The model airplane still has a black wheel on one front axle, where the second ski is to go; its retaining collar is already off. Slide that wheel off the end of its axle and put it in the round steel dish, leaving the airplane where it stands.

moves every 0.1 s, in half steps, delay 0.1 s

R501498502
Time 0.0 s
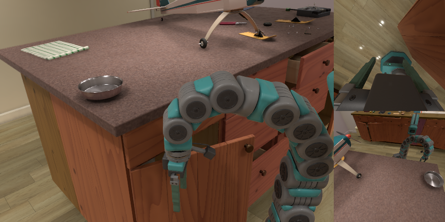C527 R499653407500600500526500597080e559582407

R501496502
R501484502e500484500
R500468500e500468500
R500456500e499460498
R501452502e500458500
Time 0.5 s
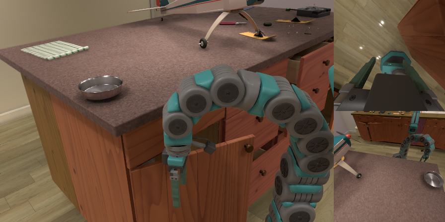C527 R499646406500600500526500597080e559576407

R501454502e500458500
R501456502e500460500
R501460502e500462500
R501464502e499462498
R500462500e499460498
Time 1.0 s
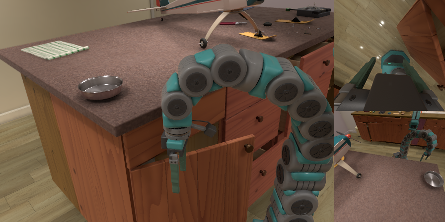C527 R499633407500600500526500597080e559565407

R498458501e500458500
R499462503e500460500
R501476502e501468497
R503490501
hold
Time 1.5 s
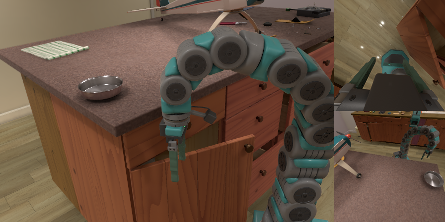C527 R499627407500600500526500597080e559556407

hold
hold
hold
R499490503499500503500
R500478504502500506500
R501462509503500512500
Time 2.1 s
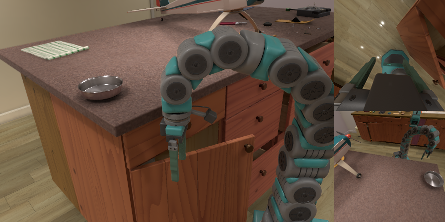C527 R499625407499600500526500597080e560555407

R501446516504500517500
R506432532505500523500
R510424548507502526500
R515424564508504528500
R518430576508506528500
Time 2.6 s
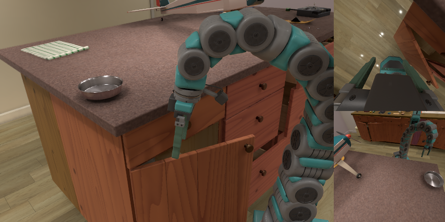C527 R501608415479598506526500596080e576552409

R523438583508510528500
R524444589510512527500
R523450595511514524500
R525456598511516524500
R526462600510516522500
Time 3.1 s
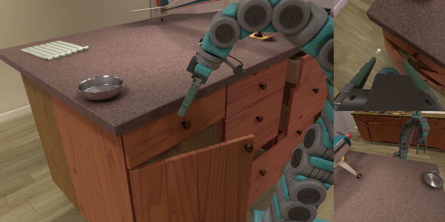C527 R508591442455587518538500593080e594551415

R526466600511518521500
R527470601512520518500
R528472603512522518500
R528476606512522518500
R528476606513522516500
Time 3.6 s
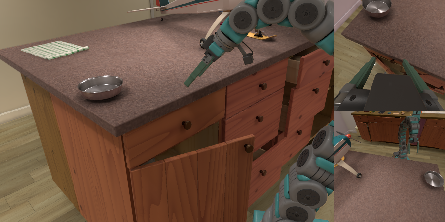C527 R515583467445576533552500585080e605554420

R529478605511524514500
R528482606511524514500
R529484608513524513500
R529488608512524511500
R529490608511522510500
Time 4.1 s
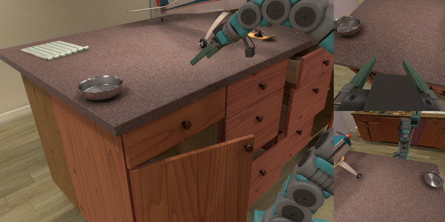C527 R524577496444564553569500572080e607555425

R529492608510522508500
R528492606512522507500
R528496606510520505500
R526498607509518506500
R526500607509518506500
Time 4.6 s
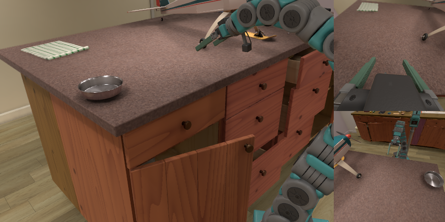C527 R533575525452555568581500558080e603557435

R526500607508516505500
R525502605508514505500
R523510606507512503500
R521510603506510501500
R519512604506508501500
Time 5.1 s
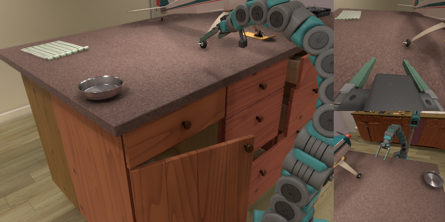C527 R540575554458549576588500548080e599559452

R517516603
R513520598503502501500
R510522593
R504520576503502501500
R500520559
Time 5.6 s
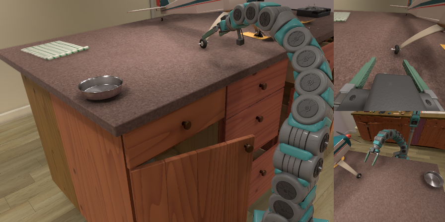C527 R546581582460548578589500545080e594566473

R499514539
R499510524
hold
R496500500
hold
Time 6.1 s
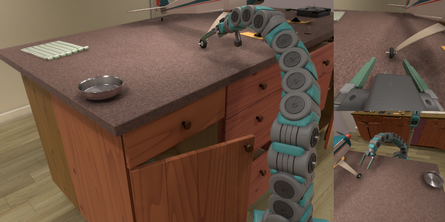C527 R546583589460547579589500545080e591569478

hold
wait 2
R498498497
R498496497
hold
hold
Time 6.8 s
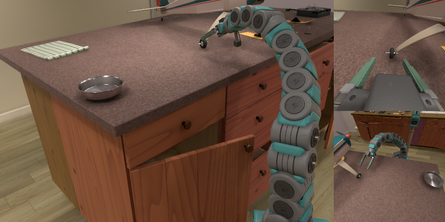C527 R545583589461547579589500545080e591568478

hold
R499502503500500500466
R499508510
R501516521
R504522528
R502524537
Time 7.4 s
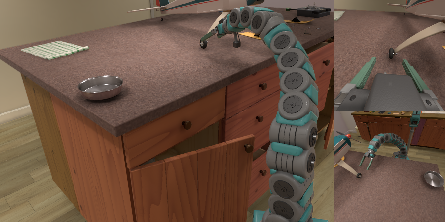C527 R546587593460547579589500545065e590571482

R499526539
R491524534
R487516525502498499500
R490508518
R493506514
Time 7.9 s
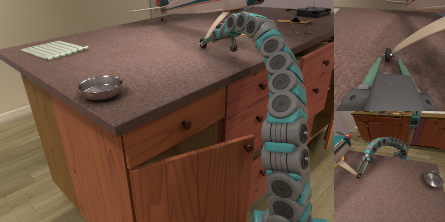C527 R544592601460547578589500546046e585576490

R493508512
R495506510
hold
hold
R501498497501502502460
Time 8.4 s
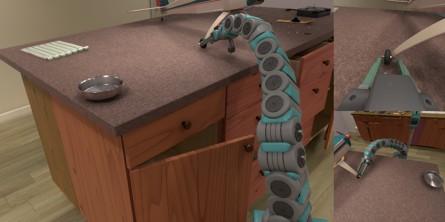C527 R543594604460547579589500546046e583578492

R501498497500500500460
R501498497500500500460
hold
R499498498500500500462
hold
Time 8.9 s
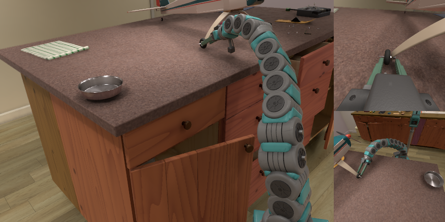C527 R542594604460547579589500546021e583578491

R506500501
hold
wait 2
R502500499500500500500
R498500497
R495500496498500501500
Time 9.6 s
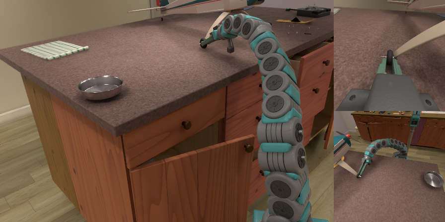C527 R542594604459547578589500546017e583578491

R495500496
R494500494
R491500494
R488500493
R487500491
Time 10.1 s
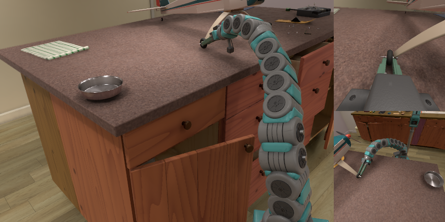C527 R541594604460547579589500545017e582577491

R487500491
R488500493
R488500493
hold
R488500493
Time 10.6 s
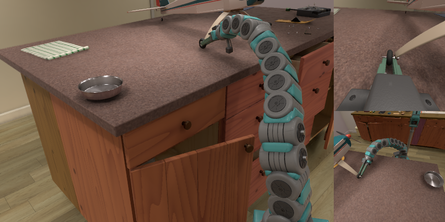C527 R540594603460547579589500545017e582577490

R488500493
R488500493499496503500
R487500491
R486500493
R487500494498498501500
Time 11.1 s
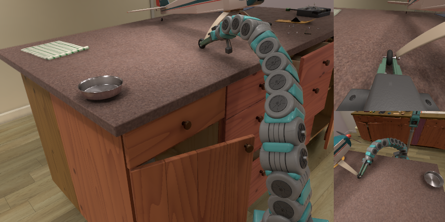C527 R539594602459547579589501546017e583576490

R487500494
R488500493
R488500493
R487500494
R486500493
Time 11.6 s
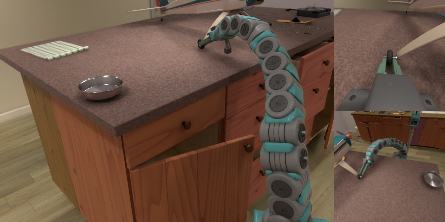C527 R538594602459547578589501545017e582576490

R486500493
R486500493
hold
R487500494
R486500493
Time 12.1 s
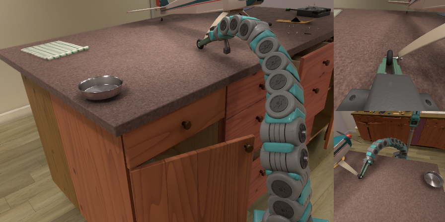C527 R537594601459547578589501545017e582576489

R486500493
R486500493
R487500494
R487500494
R487500494
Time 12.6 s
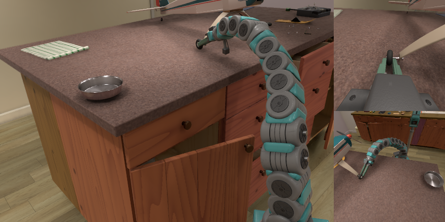C527 R536594600459547579589501545017e582575489

R487500494
R487500494499498503500
R487500494
R488500493
R488500493
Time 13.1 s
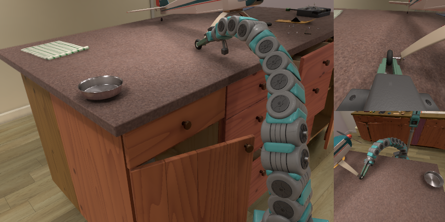C527 R534594600459546579589501545017e582575488

R490500495
R487500494
R487500494
R487500494
R488498493
